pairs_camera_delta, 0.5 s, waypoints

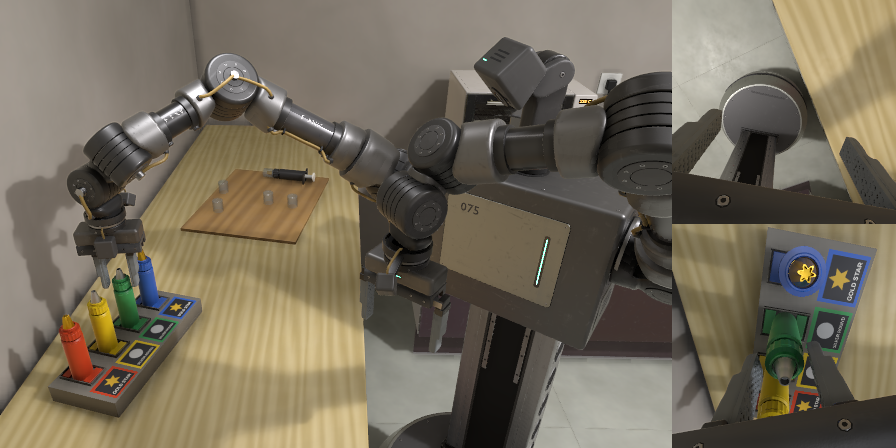R -415 107 1013, -1 87 50, 99 -5 12, 43. L 98 155 803, -1 87 49, -79 -31 53, 110. Base. Camera 742, 1 -87 -49

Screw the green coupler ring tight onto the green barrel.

R: position x=+1 y=-1 z=+0 rotation rx=+0.8 ry=-54.3 rz=-30.9 | L: position x=+0 y=+0 z=+0 | base forward=+0 left=+0 turn_left=+0.0
